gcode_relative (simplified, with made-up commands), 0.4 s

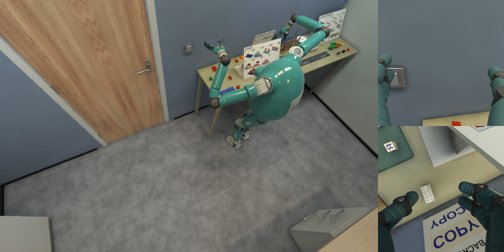R 319 -578 993, 12 21 -97, 58 78 24, 55, tips 0 -40 146, 12 32 147, -12 32 147. L 520 204 1243, 88 -48 -7, -48 -88 6, 126, tips 0 75 145, 12 -74 147, -12 -74 147. Base. Camera -197 1189 2096, 32 -35 -88, -68 -73 4

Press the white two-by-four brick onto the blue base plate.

T1 G91 G1 X35.0 Y-30.1 Z-78.4 A-9.6 B5.1 C7.9 S38.3
T1 M100 (thumb) 0.0 3.6 -0.1
T1 M100 (index) 0.0 -0.8 -0.1
T1 M100 (middle) 0.0 -0.8 -0.1
